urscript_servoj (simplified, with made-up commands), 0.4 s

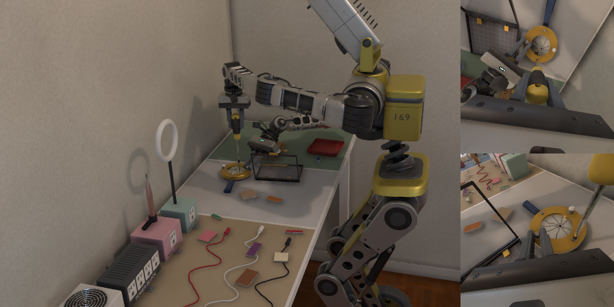R joints 23 32 -40 97 -105 43 -43, 476 -42 39, 37 78 -50, 91 -42 1, 13. L joints 96 -15 -98 36 -79 89 147, 530 -83 185, 1 0 -100, 99 10 1, 33. Torso joints 366. Base. Camera -141 1696 949, 33 -84 -42, -94 -33 -8
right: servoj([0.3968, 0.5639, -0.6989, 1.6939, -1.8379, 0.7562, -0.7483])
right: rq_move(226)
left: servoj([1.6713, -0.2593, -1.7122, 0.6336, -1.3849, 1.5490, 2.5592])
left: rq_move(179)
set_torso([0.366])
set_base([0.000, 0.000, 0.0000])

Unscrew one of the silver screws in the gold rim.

right: servoj([0.3982, 0.5607, -0.7073, 1.6831, -1.8479, 0.7639, -0.7442])
right: rq_move(255)
left: servoj([1.6805, -0.2690, -1.7036, 0.6112, -1.3771, 1.5664, 2.5125])
left: rq_move(255)
set_base([0.000, 0.000, 0.0003])
